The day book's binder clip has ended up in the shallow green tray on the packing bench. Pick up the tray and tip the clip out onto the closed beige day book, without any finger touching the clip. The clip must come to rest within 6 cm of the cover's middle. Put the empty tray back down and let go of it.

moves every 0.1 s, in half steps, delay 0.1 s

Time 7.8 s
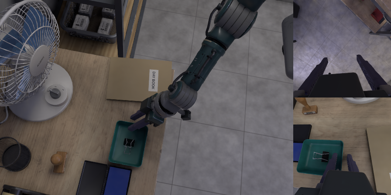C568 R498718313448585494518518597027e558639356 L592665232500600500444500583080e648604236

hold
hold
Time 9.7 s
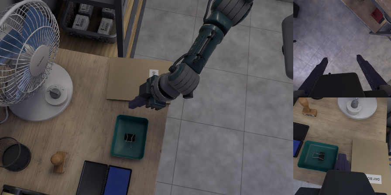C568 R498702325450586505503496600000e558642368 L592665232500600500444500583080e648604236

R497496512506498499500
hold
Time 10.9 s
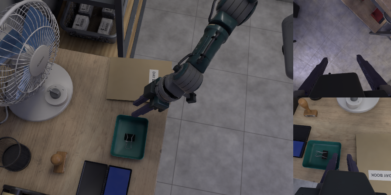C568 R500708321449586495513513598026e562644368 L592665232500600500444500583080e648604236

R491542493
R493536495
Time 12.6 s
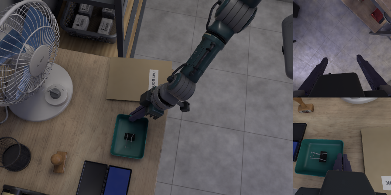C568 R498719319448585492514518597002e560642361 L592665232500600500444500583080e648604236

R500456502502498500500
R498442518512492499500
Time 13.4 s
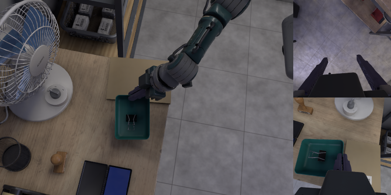C568 R497701331451587506498492600002e558643374 L592665232500600500444500583080e648604236

R490470578533480504500
R491472579533480506500
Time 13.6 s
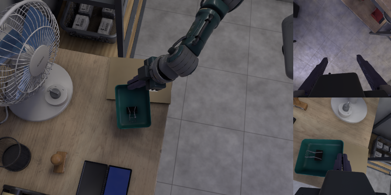C568 R497698339449585513490480597002e556642378 L592665232500600500444500583080e648604236

R490474578533480506500
R490476576533480508500
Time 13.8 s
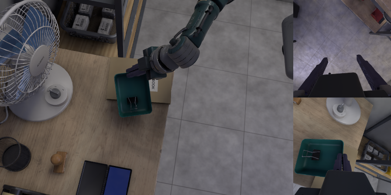C568 R496695347446582519484468593002e556641384 L592665232500600500444500583080e648604236

R490478572531480511500
R489482566531478511500
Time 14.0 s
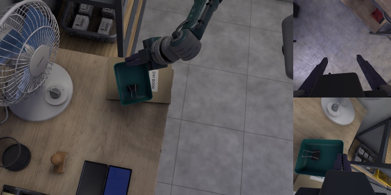C568 R495692356442578524478456587002e556640390 L592665232500600500444500583080e648604236

R490484559531478511500
R491486551529478511500
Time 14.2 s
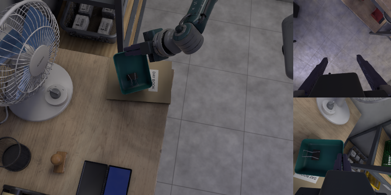C568 R494690363437573528473446580002e556638395 L592665232500600500444500583080e648604236

R492488541527480511500
R493492531523484512500
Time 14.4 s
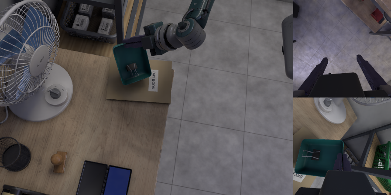C568 R493688368432567530469436570002e556636400 L592665232500600500444500583080e648604236

R496494521517488510500
R499496510509492505500
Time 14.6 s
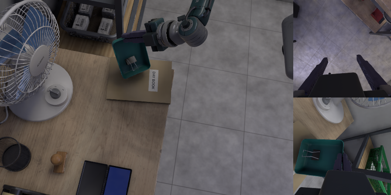C568 R492687372427561531468429562002e556635402 L592665232500600500444500583080e648604236

R498498502
hold
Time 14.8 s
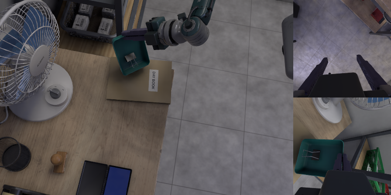C568 R492687373425558531467426559002e556634403 L592665232500600500444500583080e648604236

hold
R502498498504502504500
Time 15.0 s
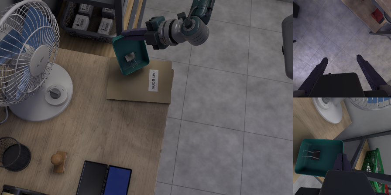C568 R492687373425558531467426558002e556634403 L592665232500600500444500583080e648604236

R503496494511502507500
R507496487517500510500
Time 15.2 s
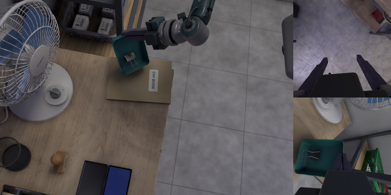C568 R492687373424557532468425558002e556635403 L592665232500600500444500583080e648604236

R508496485521500512500
R510494483524500514500
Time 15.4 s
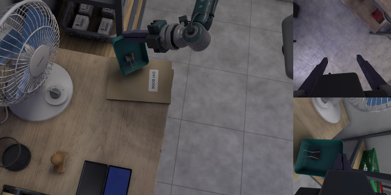C568 R492686372423552536471420553002e557636400 L592665232500600500444500583080e648604236

R512494481526500515500
R514496478528500515500
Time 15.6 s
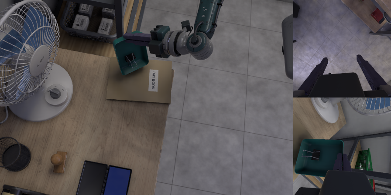C568 R493686370420545540475415546002e558639395 L592665232500600500444500583080e648604236

R514496476528500515500
R513494474528500515500
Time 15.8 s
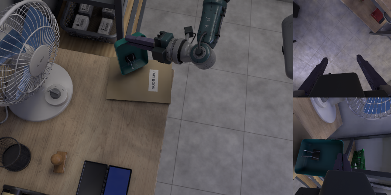C568 R495685368418536544480409537002e559641390 L592665232500600500444500583080e648604236

R515490472526500515500
R517492470526500513500
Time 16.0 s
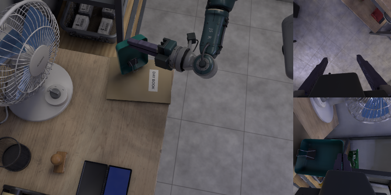C568 R496685365416526548485405527002e560643384 L592665232500600500444500583080e648604236

R515494472524500514500
R512496477519500512500
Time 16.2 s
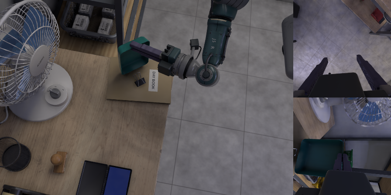C568 R498684362415517550490402518002e561644378 L592665232500600500444500583080e648604236

R508496485515500508500
R505498491
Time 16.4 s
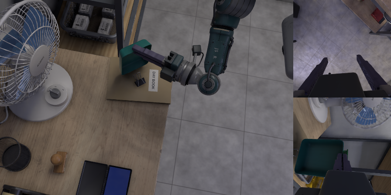C568 R499683360414509551495401510002e562644372 L592665232500600500444500583080e648604236

hold
hold
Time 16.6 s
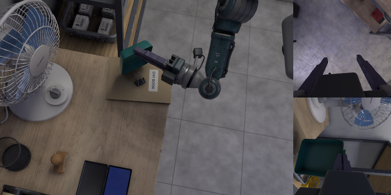C568 R500683358414506551497400507002e563644369 L592665232500600500444500583080e648604236

hold
R497488506496500496500
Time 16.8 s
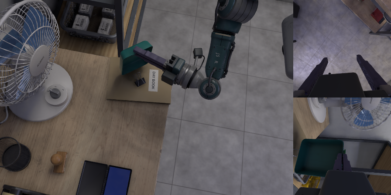C568 R500683358414506551497400507002e563644369 L592665232500600500444500583080e648604236

R493474513489502493500
R488472523483504490500
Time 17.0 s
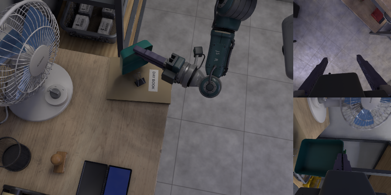C568 R500681359414509551495401509002e562644371 L592665232500600500444500583080e648604236

R487476526477506488500e498496555
R484482524472510487500e506498540
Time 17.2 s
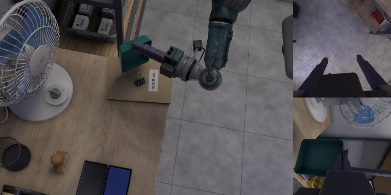C568 R498679362416517551491402517002e561644377 L592665232500600500444500583080e648604236

R484488516470512487500
R485492506468514487500
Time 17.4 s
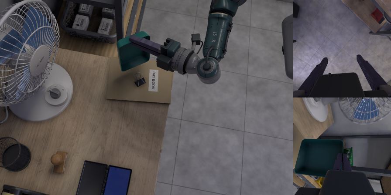C568 R497677364419526552487405528002e561643382 L592665232500600500444500583080e648604236

R488494497468516487500
R489500489469516489500
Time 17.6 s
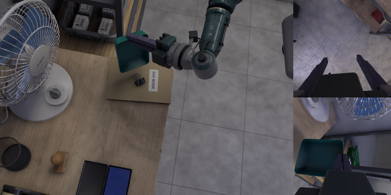C568 R495676364423537553484410540002e561643384 L592665232500600500444500583080e648604236

R490504483469516489500
R491510473467516490500
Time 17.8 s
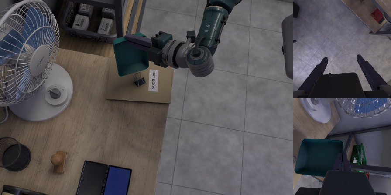C568 R494676363428546553483415551002e560643383 L592665232500600500444500583080e648604236

R494512466467514490500
R496516460467514492500
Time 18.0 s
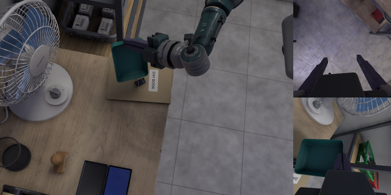C568 R493677360433555550483423562002e559643380 L592665232500600500444500583080e648604236

R497518456467514492500
R499518452467516494500
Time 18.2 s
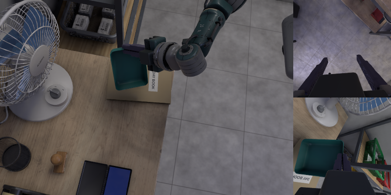C568 R493679356438563547484431571002e558643377 L592665232500600500444500583080e648604236

R500520448465516494500
R502522443465514496500
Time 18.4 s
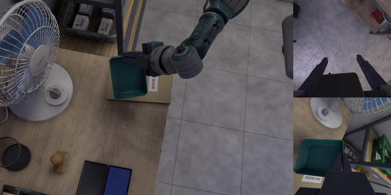C568 R493681350442570542487441580002e558643372 L592665232500600500444500583080e648604236

R504524443465514496500
R506528443466516498500
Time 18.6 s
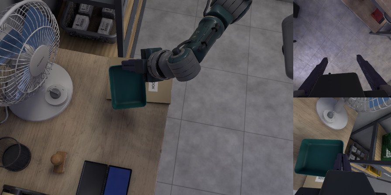C568 R493684344445576536491452587002e558642368 L592665232500600500444500583080e648604236

R508530441466516498500
R510536441466514500500
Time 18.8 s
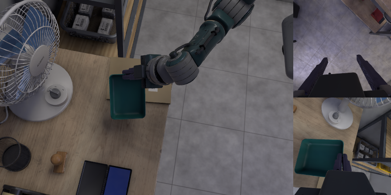C568 R493687338448580529496464593002e559642365 L592665232500600500444500583080e648604236

R510544441466514500500
R510554443466514502500
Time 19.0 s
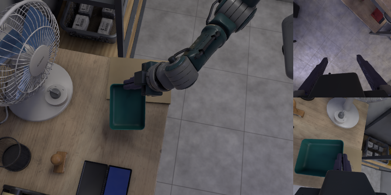C568 R494691332450584522501475597002e560642362 L592665232500600500444500583080e648604236

R510558445464514502500
R512564448464514502500
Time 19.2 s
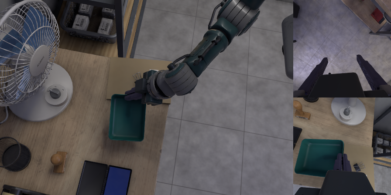C568 R495697326450585514507488599002e561642360 L592665232500600500444500583080e648604236

R513568452466514504500
R512570459468512505500
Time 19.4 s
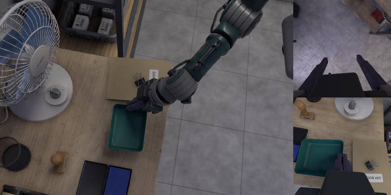C568 R497704320450586506513501599002e563642358 L592665232500600500444500583080e648604236

R508570465472510505500
R505560475482506502500
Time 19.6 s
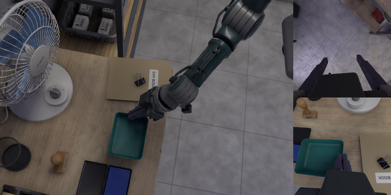C568 R498712316448586499517512598002e564642356 L592665232500600500444500583080e648604236

R501544488
R500524498
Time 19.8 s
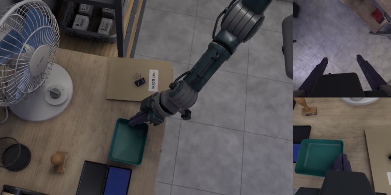C568 R498718314448585495519517597002e563640354 L592665232500600500444500583080e648604236

R500508500
hold
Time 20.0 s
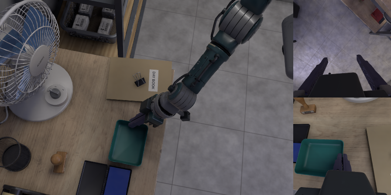C568 R498719314448585495519517597002e561639352 L592665232500600500444500583080e648604236

hold
R500500500
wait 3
R500500500500500500525
hold
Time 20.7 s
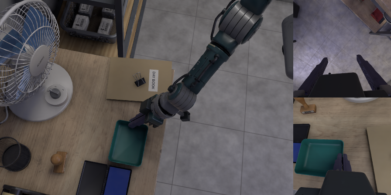C568 R498719313448585495519517597002e561639352 L592665232500600500444500583080e648604236

hold
hold
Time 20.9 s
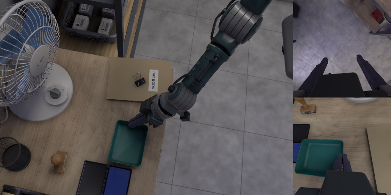C568 R498719313448585495519517597006e561639352 L592665232500600500444500583080e648604236

hold
hold
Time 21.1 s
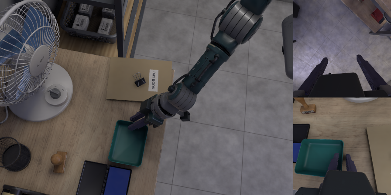C568 R498719313448585495519517597024e561639352 L592665232500600500444500583080e648604236

hold
R502488504
